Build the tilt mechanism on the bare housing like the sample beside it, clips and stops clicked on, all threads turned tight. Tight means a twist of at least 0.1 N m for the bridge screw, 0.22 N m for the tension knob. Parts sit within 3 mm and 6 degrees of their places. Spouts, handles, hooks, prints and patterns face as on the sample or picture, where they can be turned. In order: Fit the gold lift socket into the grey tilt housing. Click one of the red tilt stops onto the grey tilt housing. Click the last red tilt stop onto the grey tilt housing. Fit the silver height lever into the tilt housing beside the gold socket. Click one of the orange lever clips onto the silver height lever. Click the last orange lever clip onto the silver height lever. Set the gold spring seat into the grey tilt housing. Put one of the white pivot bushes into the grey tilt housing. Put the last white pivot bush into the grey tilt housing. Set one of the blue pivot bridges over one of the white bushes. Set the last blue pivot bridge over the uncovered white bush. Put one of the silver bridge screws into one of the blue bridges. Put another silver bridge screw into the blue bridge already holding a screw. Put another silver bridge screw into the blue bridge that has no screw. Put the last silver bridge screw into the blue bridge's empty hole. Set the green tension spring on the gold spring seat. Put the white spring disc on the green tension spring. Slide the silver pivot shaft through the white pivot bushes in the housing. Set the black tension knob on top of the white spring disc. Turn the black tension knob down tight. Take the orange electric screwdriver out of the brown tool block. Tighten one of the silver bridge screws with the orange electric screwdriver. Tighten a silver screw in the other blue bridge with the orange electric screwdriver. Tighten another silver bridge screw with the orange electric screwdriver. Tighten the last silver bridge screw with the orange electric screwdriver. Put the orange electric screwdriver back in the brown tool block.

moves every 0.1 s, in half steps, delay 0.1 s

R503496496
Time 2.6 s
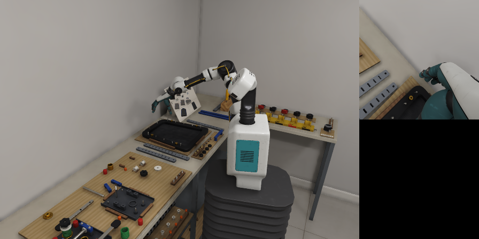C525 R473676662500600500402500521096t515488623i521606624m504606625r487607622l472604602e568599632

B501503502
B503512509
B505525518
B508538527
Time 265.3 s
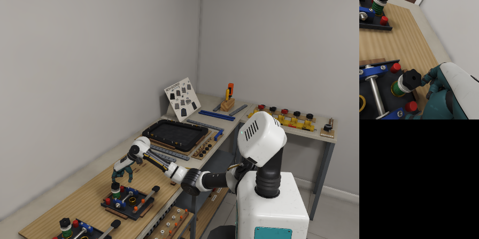C525 R432718534500600500402500482037t515513624i513586625m507544574r490540566l479539560e521692501

R520496449500494500500i502494500
R499498443500494500500i502498501
R477500451498494500500
R462500466498494500500i501504501
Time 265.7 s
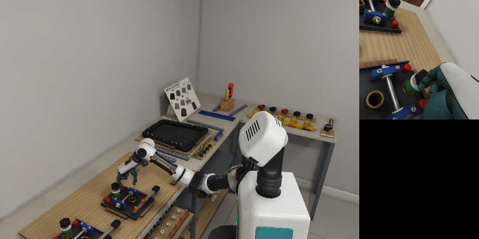C525 R437718528500600501402500479032t515513624i514576625m507544574r490540566l479539560e527697501

R454498487498494500500i501506500
R452498507500494500500i500509500
R460496529i499509500
R475496544502496500500i498508500
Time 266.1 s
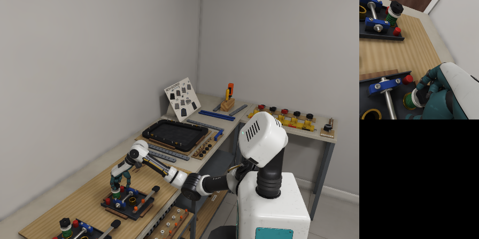C525 R429718523500600499403500475032t515513624i517576625m507544574r490540566l479539560e518694496

R499496549502496500500i498503500
R520496545502496500500
R537496531500496500500i499497500
R546496515500496500500i499496500
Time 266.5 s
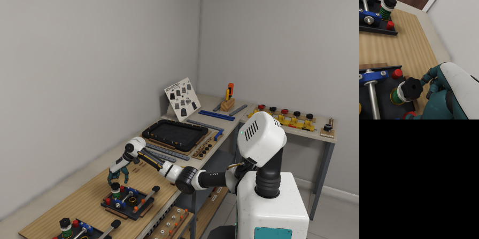C525 R427718532500600500404500472037t515513624i515585625m507544574r490540566l479539560e514687498

R550496493500494500500i500493500
R546496472500494500500i501492500
R529496453500494500500i502493500
R511498445500494500500i502497501
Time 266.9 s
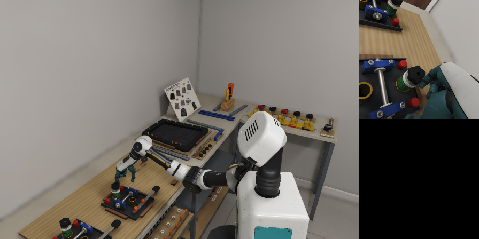C525 R435718534500600500405500469034t515513624i513580625m507544574r490540566l479539560e523692503

R484498446498494500500i502500501
R468500457498494500500i502503501
R454500477498494500500i501505500
R450498496500494500500i500508500
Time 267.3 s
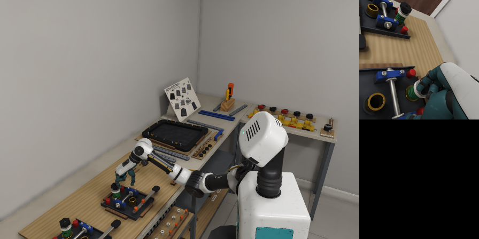C525 R434718525500600500406500466030t515513624i516573625m507544574r490540566l479539560e522695500

R453496520i499509500
R466496538502496500500i498509500
R489496547502496500500i498504500
R511494547502496500500i498500500
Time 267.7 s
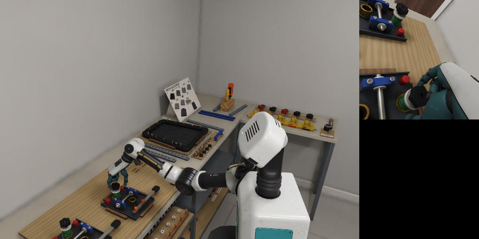C525 R426718527500600500407500463036t515513624i517583626m507544574r490540566l479539560e512687496

R532494537500496500500i498497500
R543494520500496502500i499497500
R549498501500494500500i500495500
R548498481500494500500i501493500
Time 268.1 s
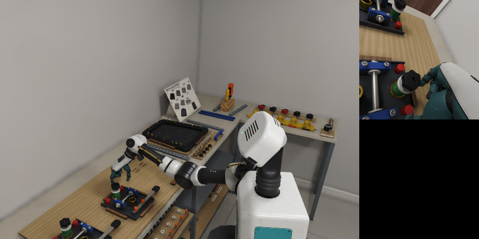C525 R429718535500600500408500460037t515513624i513586625m507544574r490540566l479539560e513684501

R536498460500494500500i502493500
R520498447500494500500i502496500
R494498444498494500500i502500500
R475498450498494500500
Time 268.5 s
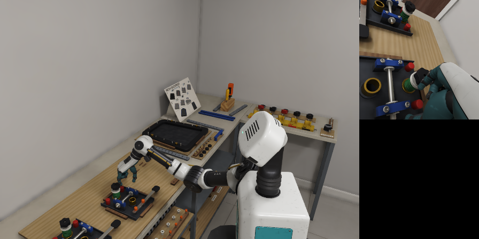C525 R437718531500600501410500457032t515513624i514576625m507544574r490540566l479539560e522691503

R457498467498494500500i501505501
R450498486500494500500i500507501
R451498511500496500500i499510501
R459498531502496500500i498510500
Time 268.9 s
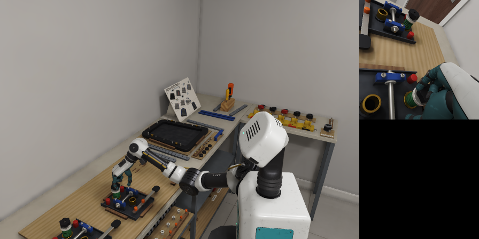C525 R432718525500600500411500454031t515513624i517573625m507544574r490540566l479539560e516689498

R479498545502496500500
R501496547502496500500i498500500
R523494541500496500500i498498500
R537492528500496500500i499496500
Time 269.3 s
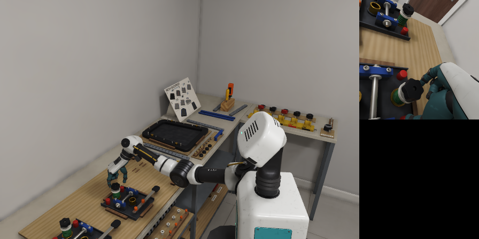C525 R425719533500600500413500451036t515513624i515585625m507544574r490540566l479539560e507677498

R547496509500496500500
R551496491500496500500i501492500
R543496476500494500500i502493500
R530496469i503495500
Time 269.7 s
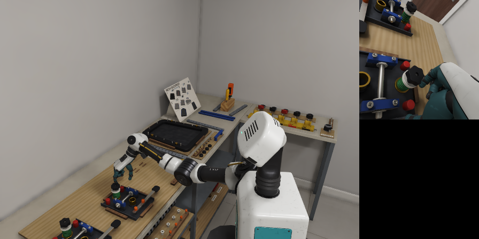C525 R432719537500600500414500449035t515513624i513582625m507544574r490540566l479539560e513681502

R523498478
R521498486i501501500
R517498477i500503500
R506498456
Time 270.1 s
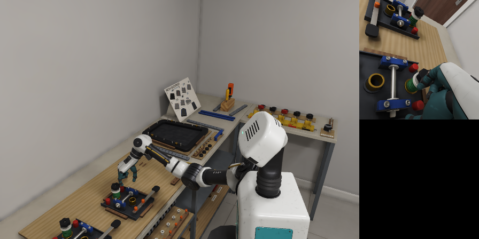C525 R437719533500600500415500447033t515513624i516577625m507544574r490540566l479539560e520688504

R486496446i499502500
R467494451
R452494466
R444498483i500501500
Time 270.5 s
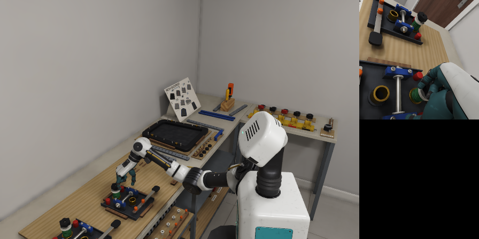C525 R436719526500600500415500447034t515513624i515579625m507544574r490540566l479539560e520691501

R446500508
R451502523
R468498520
R486496508
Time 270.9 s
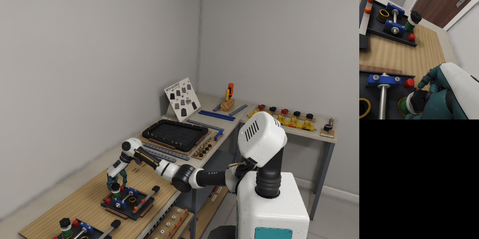C525 R425719525501600499415500447034t515513624i515580625m507544574r490540566l479539560e508682496

hold
hold
hold
hold
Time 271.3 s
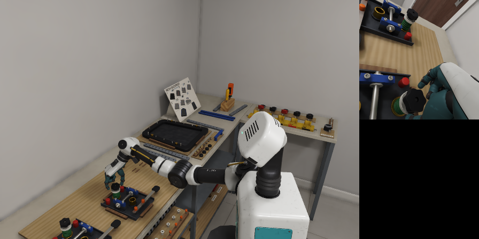C525 R423719526500600500415500447034t515513624i515580625m507544574r490540566l479539560e505678495

hold
R505498497
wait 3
Rt500505500i500495500
hold
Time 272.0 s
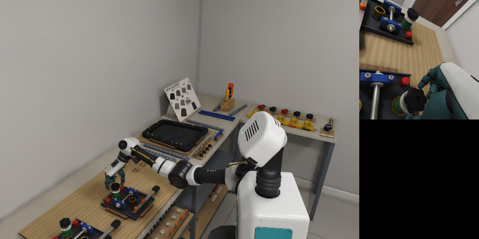C525 R423720526500600500415500447034t515513624i515580625m507544574r490540566l479539560e505678495

Rt500505500i500495500
Rt500504500i500495500
Rt500504500
Rt500504500i500496500
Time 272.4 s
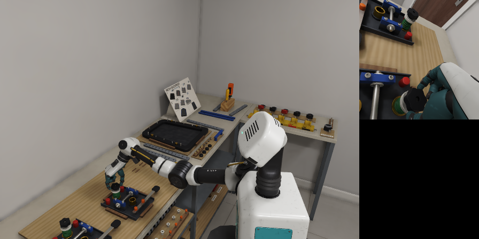C525 R423720526500600500415500447026t515518624i515574625m507544574r490540566l479539560e505678495

Rt500499500i501500500
Rt501511498i502488498m500500499r500500499l500500499
Rt502526493i503474493m500500497r500500497l500500497
Rt504539486i505463485l501500497
R503496496500504500500m500500497r500500497
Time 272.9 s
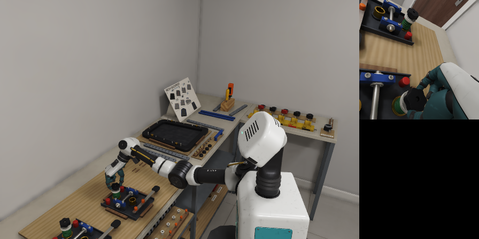C525 R423720526500600500415500447020t515522624i515570625m507544572r490540564l479539558e505678495

R503496496500514500500t504539485i506463484m500500497r500500497l501501497
R503496496500530500500m500500497
R503496496502546500500m500500497r500500497l500500498
R503496496502558500500t505538485m500500497r500500497l500500498
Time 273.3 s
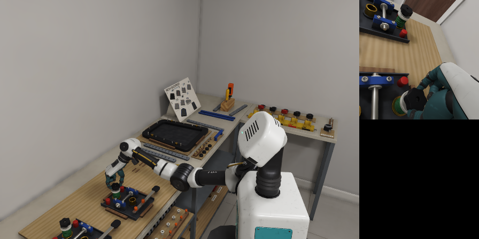C525 R423720526500600500409500458019t515523624i515570625m507544568r490540561l479540555e507682495

R503496496500568500500
R503496496500572500500m500500497r500501498l500501498
R503496496500572500500
R503496496500574500500
